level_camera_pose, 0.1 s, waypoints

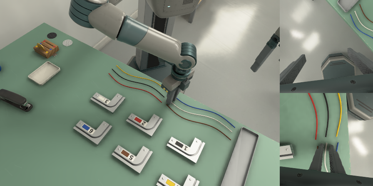R 173 713 477, 0 100 0, 76 0 65, 17. L 520 526 528, 0 100 0, -94 0 -34, 128. Camera 729, 4 81 58, 100 -5 0
R543678369500600500576500565017 L630631382500600500406500466128

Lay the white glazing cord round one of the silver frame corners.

R543680369500600500575500566017
